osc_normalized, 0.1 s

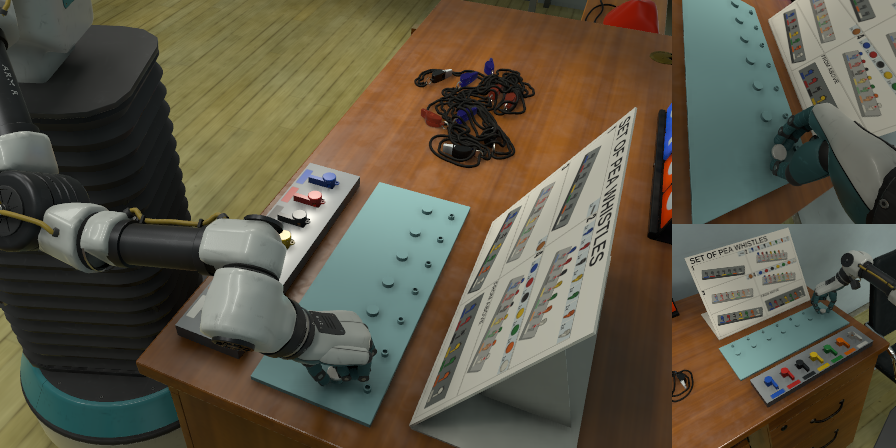R 541 -493 27, 4 3 -100, 87 48 5, 19, tips 15 29 125, 24 64 126, 6 63 126, -10 40 66, -22 39 59. Camera 570 -971 701, -5 75 -66, 100 7 0

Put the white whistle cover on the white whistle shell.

[0.000, 0.000, 0.000, 0.000, 0.000, 0.000, 0.93, 0.003, 0.011, -0.003, 0.000, 0.000, 0.000, 0.000, 0.000, 0.000, 0.000, 0.000, -0.013, 0.006, 0.000, -0.010]
